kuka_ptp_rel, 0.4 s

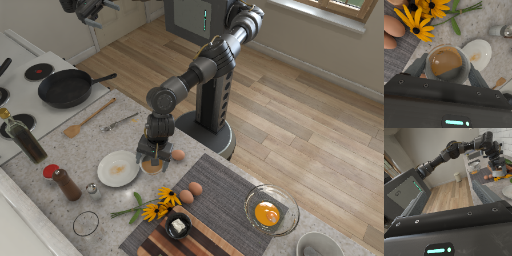R joints 65 56 -38 111 -43 51 -88, 453 -182 408, -18 98 -7, 97 16 -19, 110. L joints 101 16 -129 41 -57 34 -29, 744 301 131, 20 -13 -97, 41 -89 20, 89. Torso joints 807. Camera 1055 721 959, -50 -38 -77, -62 78 1

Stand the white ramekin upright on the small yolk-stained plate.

R: PTP_REL {A1 -0.15, A2 0.04, A3 -0.04, A4 0.05, A5 0.05, A6 -0.03, A7 -0.13}
L: PTP_REL {A1 -1.72, A2 -7.65, A3 0.08, A4 -2.37, A5 3.10, A6 -6.64, A7 -7.73}
L: GRIP(78.7)
SET_torso({t1 1.2})
